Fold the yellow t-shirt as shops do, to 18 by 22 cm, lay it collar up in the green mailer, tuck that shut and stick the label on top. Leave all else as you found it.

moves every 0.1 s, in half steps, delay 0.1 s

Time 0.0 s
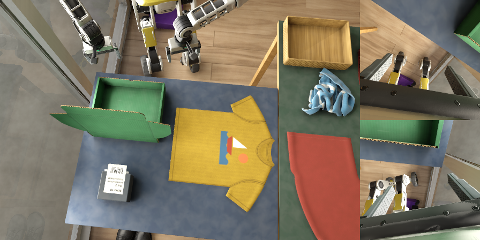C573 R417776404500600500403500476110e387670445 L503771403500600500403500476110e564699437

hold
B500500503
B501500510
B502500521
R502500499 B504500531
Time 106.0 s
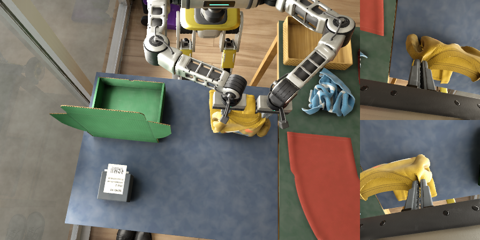C573 R542756336499600495400500507004e481708375 L581756333500600496400500507003e630701388

R469500502500506500500 L470500493500506500500 B501500519
R468500500502506499500 L468500492500506500500 B501500520
R466498501500508500500 L468500492500506500500 B501500521
R465500502500508500500 L467500490498508501500 B501500522
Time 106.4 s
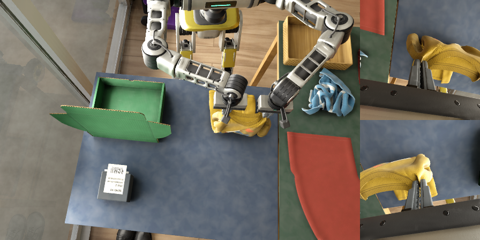C573 R543756336500600495400500506004e479708372 L582756333499600496400500506003e629700390

R464500500501508502500 L464500489498508501500 B501500523
R462500501501510502500e469496502 L462500488500508500500 B501500524
R462500501500510500500e463492504 L460500489500508500500 B501500524
R458500502500510500500 L458500489499508498500 B502500524
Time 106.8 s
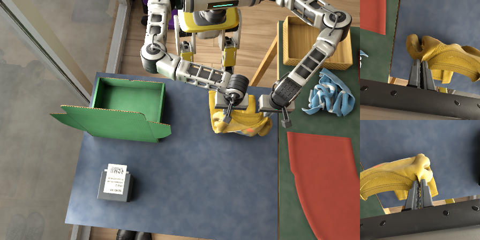C573 R544756336499600495400500506004e479708368 L583756333499600496400499506003e628700392

R458500502500508500500 L458500489499510498500 B502500525
R458500500500510500500 L459500487500510500500 B501500525
R458500500500510500500 L459500487500510500500 B501500525
R456500501501510502500 L456498488500510500500 B501500525
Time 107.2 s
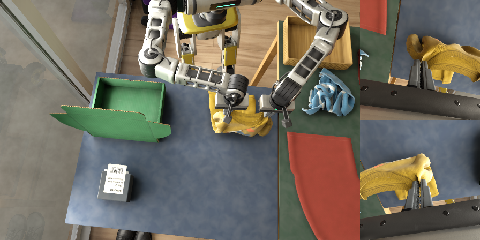C573 R544756336500600494400500506004e477708363 L583756334500600496400500505003e626701394

R456500501501510502500 L456500488500508500500 B501500525
R456500501500510500500 L457500487500508500500 B501500525
R456498503500510500500 L457500487498510501500 B502500525
R458500500502510499500 L455500486498510501500 B502500525
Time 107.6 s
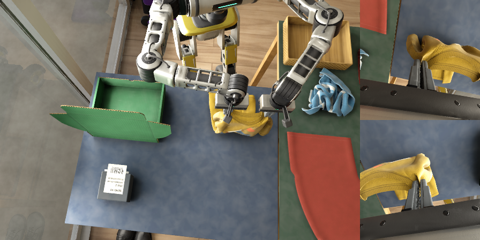C573 R544756336500600494400500505004e476708360 L583756334500600496400500505003e623702397

R458500500503510501500 L457500485500510500500 B501500524
R456500501501510502500e463496509 L457500487500510500500 B501500523
R456500503498510501500e461496509 L458500489500508500500 B501500522
R460500499500510500500e463498509 L460500489500508500500 B501500522
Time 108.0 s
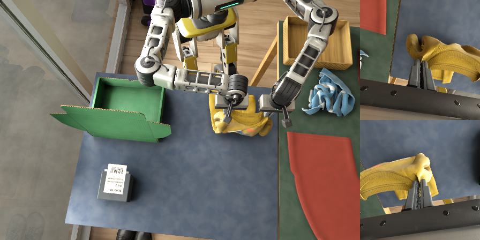C573 R544756336500600495400500506004e475708356 L583756334499600495400499506003e620703399

R461500499500510500500 L460500489499508498500 B501500521
R462500501501508502500 L462500488499508498500 B501500520
R463500502501508502500 L464500489500508500500 B501500519
R464500500500508500500 L464500489500508500500 B501500519
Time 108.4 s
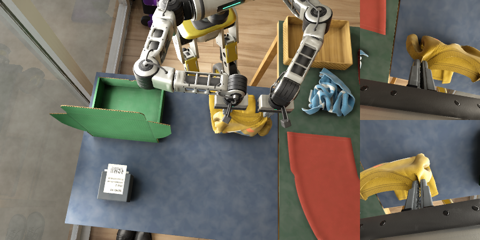C573 R544756336500600495400500506004e474709353 L582756333500600496400500506003e615704400

R466500501500508500500 L467500490500508500500 B501500517
R468500500500508500500 L467500490500508500500 B501500516
R468500500500506500500 L469500490498506501500 B501500514
R472500499501506502500 L471500491498506501500 B501500513
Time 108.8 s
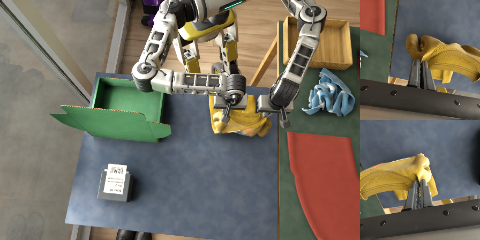C573 R543756336500600495400500506004e473709351 L582756333499600496400500507003e612705401

R475500500501506502500 L476500492500506500500 B501500512
R477500500500506500500 L478500493 B500500511
R478500499500506500500 L479500495499504498500 B500500509
R481500500 L482498496499504498500 B500500507
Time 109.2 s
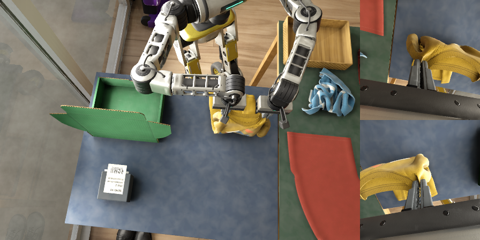C573 R542756336500600495400500507004e472710350 L581756333499600496400499507003e608706402

R484500502500504500500 L485498495500504500500 B501500506
R485500501 L488500496 B501500504
R489500500 L490502497500502500500 B500500502
R491500499501502502500 L490500497
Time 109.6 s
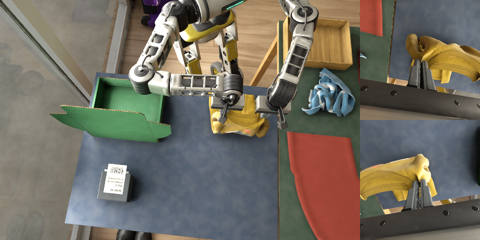C573 R541756335500600495400500508004e470711350 L579756332499600496400499508003e605706402

R492500501 L493500498
L497500497
L499500498
L500500500500502500500
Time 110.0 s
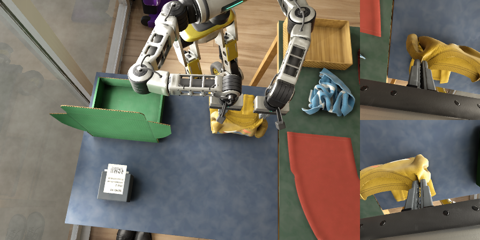C573 R540756336499600495400500509004e469711350 L578756332499600496400500509003e604706402

hold
R497500499500502500500 L499500498
hold
hold
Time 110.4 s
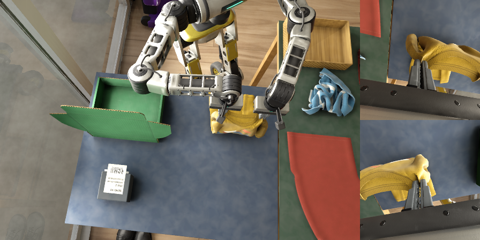C573 R539756336499600495400500510004e469711350 L578756332499600496400499510003e603707402

hold
R500500500 L500500500
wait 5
R498500505 L499500504 B502500500
R495500510 L495500510 B505500500
R492500513 L494500513 B508500500
